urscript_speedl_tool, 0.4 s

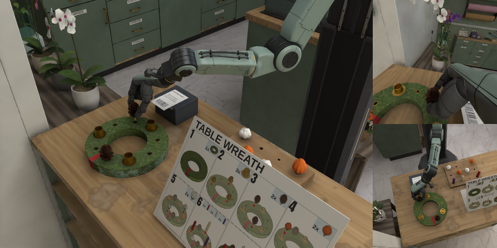R -184 720 1015, -39 89 -25, -53 0 85, 20, tips 19 27 149, 20 79 150, 8 54 76, -14 51 68. Camera 810, -1 61 79, 100 1 0

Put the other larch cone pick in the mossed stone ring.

speedl(in_tool([-0.004, 0.003, 0.009, 0.01, 0.02, 0.00]), a=5)
rq_move(245)
set_thumb([0.000, 0.000, 0.000])
set_index([0.000, 0.000, 0.000])
set_middle([0.000, 0.000, 0.000])
set_ring([0.000, 0.000, 0.000])
